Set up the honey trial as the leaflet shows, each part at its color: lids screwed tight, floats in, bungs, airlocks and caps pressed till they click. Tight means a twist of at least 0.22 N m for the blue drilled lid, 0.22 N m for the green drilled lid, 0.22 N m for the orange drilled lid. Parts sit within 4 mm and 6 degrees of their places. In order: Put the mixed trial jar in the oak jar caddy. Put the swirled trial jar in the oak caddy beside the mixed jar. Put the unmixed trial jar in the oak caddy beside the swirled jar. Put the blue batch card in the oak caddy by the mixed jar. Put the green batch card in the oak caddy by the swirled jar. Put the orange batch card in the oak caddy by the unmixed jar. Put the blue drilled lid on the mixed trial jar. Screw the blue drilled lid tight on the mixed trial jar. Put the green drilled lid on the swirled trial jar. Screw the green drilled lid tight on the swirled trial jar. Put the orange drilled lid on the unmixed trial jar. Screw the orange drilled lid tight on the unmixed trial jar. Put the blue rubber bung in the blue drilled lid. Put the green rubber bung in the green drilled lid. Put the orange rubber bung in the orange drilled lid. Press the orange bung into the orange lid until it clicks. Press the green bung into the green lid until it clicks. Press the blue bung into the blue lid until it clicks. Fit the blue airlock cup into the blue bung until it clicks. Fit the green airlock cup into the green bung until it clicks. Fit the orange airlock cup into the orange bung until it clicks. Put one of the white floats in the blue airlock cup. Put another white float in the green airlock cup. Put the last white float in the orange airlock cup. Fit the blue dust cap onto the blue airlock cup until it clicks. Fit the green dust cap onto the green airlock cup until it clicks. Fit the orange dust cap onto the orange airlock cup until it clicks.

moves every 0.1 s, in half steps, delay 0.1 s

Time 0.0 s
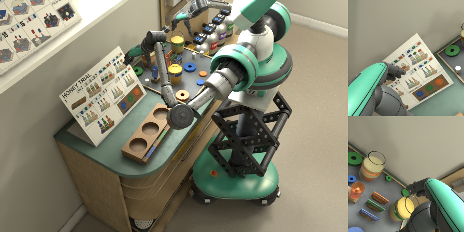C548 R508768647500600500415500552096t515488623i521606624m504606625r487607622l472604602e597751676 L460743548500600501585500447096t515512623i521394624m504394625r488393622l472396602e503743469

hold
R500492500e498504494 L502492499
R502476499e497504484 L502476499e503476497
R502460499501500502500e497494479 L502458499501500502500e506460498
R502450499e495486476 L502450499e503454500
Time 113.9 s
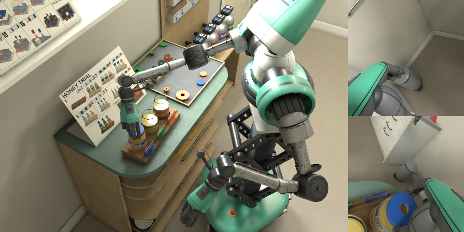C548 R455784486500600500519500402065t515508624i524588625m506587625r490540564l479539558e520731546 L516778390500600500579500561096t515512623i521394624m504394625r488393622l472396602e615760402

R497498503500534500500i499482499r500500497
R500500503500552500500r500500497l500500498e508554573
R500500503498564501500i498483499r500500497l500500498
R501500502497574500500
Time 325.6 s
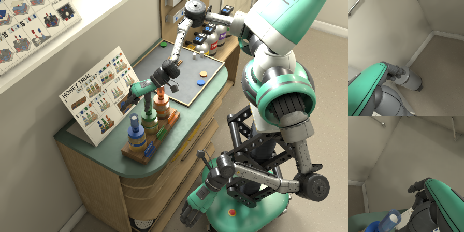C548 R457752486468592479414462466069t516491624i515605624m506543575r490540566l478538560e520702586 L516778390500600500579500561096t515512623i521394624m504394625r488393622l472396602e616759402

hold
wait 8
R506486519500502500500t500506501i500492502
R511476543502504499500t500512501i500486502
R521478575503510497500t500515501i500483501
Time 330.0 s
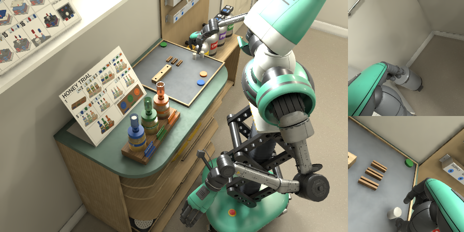C548 R527802652500600500424500564020t515522624i515571625m507543574r490540567l478539560e624720626 L516777390500600500579500561096t515512623i521394624m504394625r488393622l472396602e616759402

hold
R498512501
R498526501
R498530501
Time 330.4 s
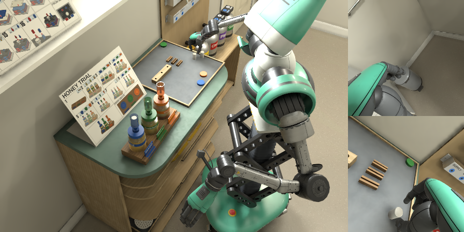C548 R527804652500600500423500564020t515522624i515571625m507543574r490540567l478539560e623721626 L516777390500600500579500561096t515512623i521394624m504394625r488393622l472396602e616759402

R498528501
R497516500
hold
hold
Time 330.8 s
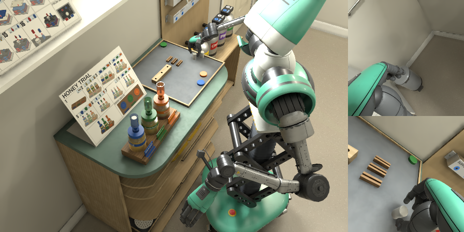C548 R526808652500600500423500564020t515522624i515571625m507543574r490540567l478539560e621722627 L516777390500600500579500561096t515512623i521394624m504394625r488393622l472396602e616759402

hold
Rt500504500i500495500
hold
Ri500494500
Rt500503501i500494500
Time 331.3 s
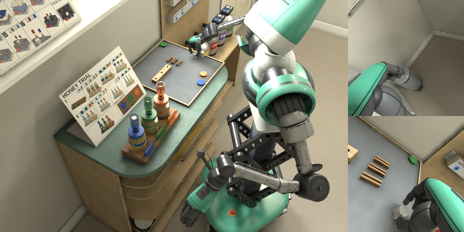C548 R526808652500600500423500564014t515526624i515566626m507543574r490540567l478539560e621722627 L516777390500600500579500561096t515512623i521394624m504394625r488393622l472396602e616759402

Rt500503501i500494500
Rt500504500i501494500
Rt500506500
Rt500505499i501495499r500500499
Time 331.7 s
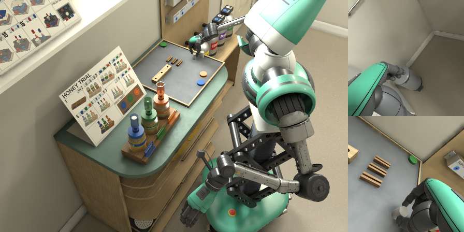C548 R526808652500600500423500564010t515528625i516562626m507543574r490540567l478539560e621722627 L516777390500600500579500561096t515512623i521394624m504394625r488393622l472396602e616759402

Rt500509498i501491497m500500497r500500497l501500498
Rt501512496i502487495
Rm500500497r500500497l501500497
Rt501514496i502487496m500500497r500500497
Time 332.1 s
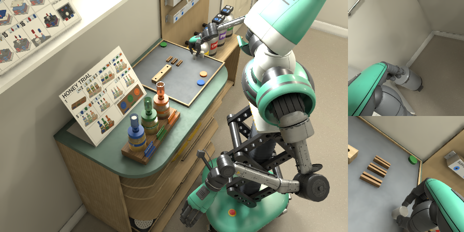C548 R526808652500600500424500564008t515529625i516560625m507543572r490540564l479539558e621722627 L516777390500600500579500561096t515512623i521394624m504394625r488393622l472396602e616759402

Rm500500497r500500497l501500497
Rm500500497r500500497
hold
R497486497m500500497r500501497l500500498
